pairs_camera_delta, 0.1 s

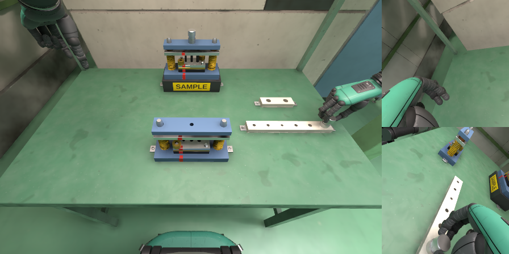R 477 -31 541, 1 62 79, -100 -1 1, 22, tips 15 29 124, 24 67 125, 6 66 125, -10 40 65, -21 39 58. L -284 -175 399, -1 63 78, 71 55 -44, 62, tips 15 -8 124, 23 -85 125, 6 -86 126, -10 -40 66, -21 -39 60. Base. Head 0 44. Camera 465, 0 -62 -78

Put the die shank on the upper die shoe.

R: position x=+0 y=+0 z=+0 grip=-16 thumb thumb_x=+1 thumb_y=+16 thumb_z=-5 index index_x=-1 index_y=-8 index_z=-2 middle middle_x=+0 middle_y=-7 middle_z=-3 ring ring_x=+0 ring_y=+0 ring_z=-2 little little_x=+1 little_y=+0 little_z=-3 | L: position x=+0 y=+0 z=+0 grip=+1 thumb thumb_x=+0 thumb_y=+1 thumb_z=+1 index index_x=+0 index_y=+0 index_z=+0 middle middle_x=+0 middle_y=+0 middle_z=+0 ring ring_x=+0 ring_y=+0 ring_z=+0 little little_x=+0 little_y=+0 little_z=+0 | base forward=+0 left=+0 turn_left=+0.0
